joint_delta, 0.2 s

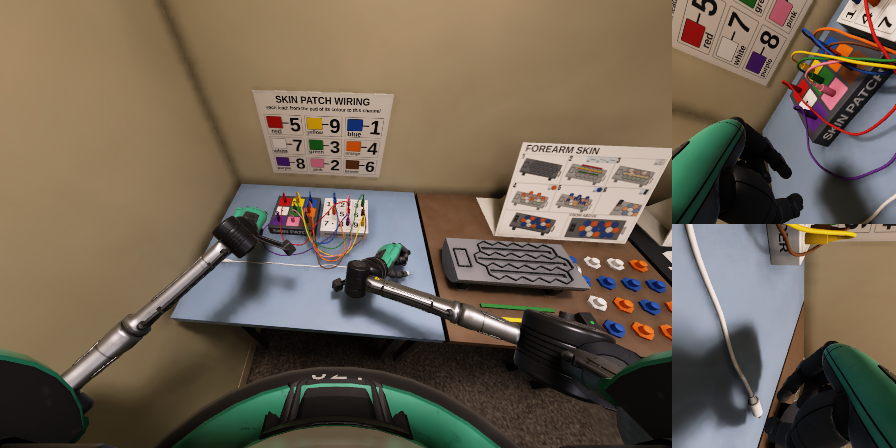R joints 30 26 -73 93 -21 -105 51, 408 -195 37, -4 -77 -64, 99 -9 5, 8, tips 15 31 124, 15 64 125, 6 43 74, -10 40 66, -22 39 59. L joints 9 37 -31 115 -6 -72 30, 473 231 111, 17 37 -92, -98 12 -13, 8, tips 15 -30 125, 15 -63 126, 6 -44 75, -10 -41 66, -21 -39 59. Torso joints 365. Base. Head 0 49. Camera 89 0 618, 64 0 -77, 0 -100 0

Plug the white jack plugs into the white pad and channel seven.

R499503503505502502501500t500500500i500500500m500500500r500500500l500500500 L545463416455353398463499t500499500i500500500m500500500r500500499l500500500 E500500
